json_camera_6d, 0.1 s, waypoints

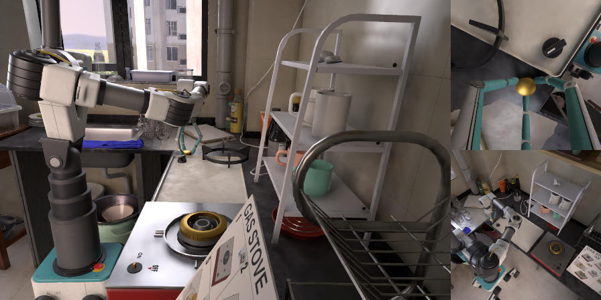R -179 9 1343, -3 95 32, -100 -4 2, 38, tips 0 -25 198, 21 13 199, -23 14 199. Base. Camera 465, 3 -95 -32
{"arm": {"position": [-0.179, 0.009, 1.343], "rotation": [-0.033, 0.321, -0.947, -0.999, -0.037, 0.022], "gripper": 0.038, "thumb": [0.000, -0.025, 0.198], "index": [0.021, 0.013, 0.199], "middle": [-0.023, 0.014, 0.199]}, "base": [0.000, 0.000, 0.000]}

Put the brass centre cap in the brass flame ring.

{"arm": {"position": [-0.178, -0.001, 1.339], "rotation": [-0.035, 0.324, -0.945, -0.999, -0.038, 0.024], "gripper": 0.023, "thumb": [0.000, -0.005, 0.192], "index": [-0.005, -0.003, 0.189], "middle": [0.004, -0.002, 0.189]}, "base": [0.000, 0.000, 0.000]}
